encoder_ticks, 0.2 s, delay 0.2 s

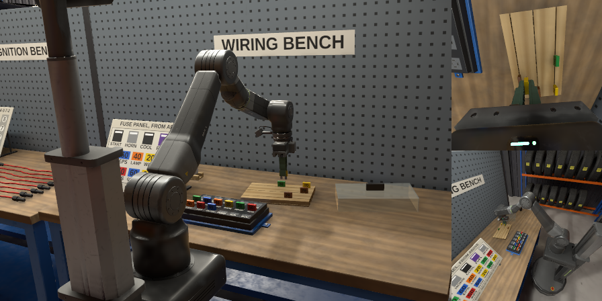R joints 1 57 57 0 66 80, 706 -79 109, 1 0 -100, 99 15 1, 8. Torso joints 541. Base. Camera -799 -688 659, 84 47 -27, 47 -88 -6
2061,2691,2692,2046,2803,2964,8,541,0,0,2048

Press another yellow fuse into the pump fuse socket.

2019,2565,2938,2044,2686,3042,0,541,0,0,2048
